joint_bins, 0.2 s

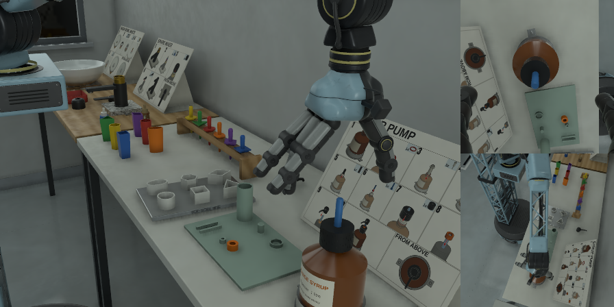R joints 41 52 -27 74 24 60 119, 514 -677 264, 0 0 -100, -98 18 0, 152, tips 0 -89 176, 30 122 160, 0 86 178, -30 124 157. Torso joints 620. Camera 40 -1246 576, 41 84 -36, 90 -44 0

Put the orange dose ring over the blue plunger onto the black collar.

126 124 129 140 128 121 123 225 128 133 129 128 128 128 128 122 129 128 128 128 128
